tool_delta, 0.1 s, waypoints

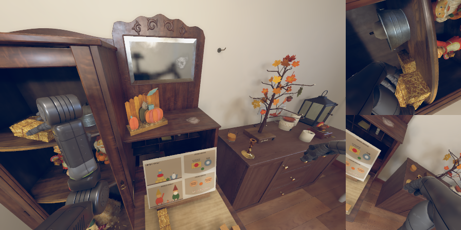R 418 280 202, 0 100 0, -7 0 100, 96, tips 15 -12 123, 21 106 124, 4 106 125, -13 107 122, -28 104 102. L -468 223 344, -89 43 -16, 15 -7 -99, 46, tips 14 -17 124, 21 -77 125, 4 -77 126, -13 -73 122, -27 -74 109. Base. Camera 767, 0 45 90, 100 0 0

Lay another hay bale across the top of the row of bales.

R500499500500500500500 L479476520496502496485t500485498i500509499m500506499r500502499l500500500 B500500500
